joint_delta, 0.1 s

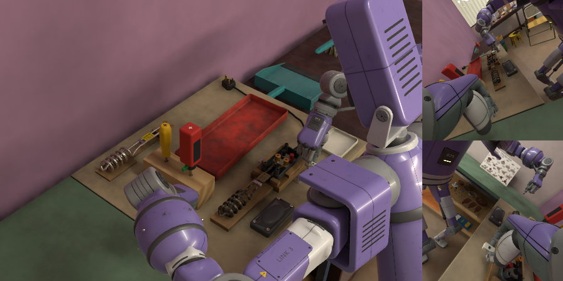R joints 129 59 -108 127 115 -51 -47, 352 -94 906, -1 0 -100, -24 97 0, 4, tips 15 33 123, 16 60 124, 7 44 64, -10 42 57. L joints 109 106 -73 119 127 -73 -59, 329 359 982, 0 0 -100, -36 93 0, 0, tips 21 -44 80, 17 -46 124, 6 -44 75, -10 -40 66. Torso joints 375. Base. Camera -335 856 1926, 58 -50 -64, -64 -77 2

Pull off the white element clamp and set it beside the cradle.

R502508499510483511535498t500501500i500499500m500500503r500500503 L499500499500499502499500t500500499i499499501m500500501r500500501 T501
